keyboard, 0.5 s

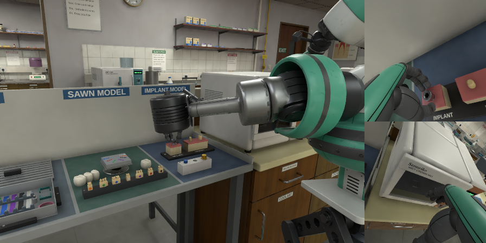R 456 78 932, 0 100 0, -14 0 99, 96, tips 15 -12 123, 21 106 124, 4 106 125, -13 107 122, -28 104 102. L -32 334 999, 2 100 0, 71 -2 -71, 30, tips 15 -24 124, 24 -69 125, 6 -69 125, -10 -40 64, -22 -40 58. Base. Camera 411, 0 24 97, 100 -2 0

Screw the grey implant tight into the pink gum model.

L> q45 x14 thumb 0 -7 0 index 0 9 1 middle 0 8 0 little 0 0 2
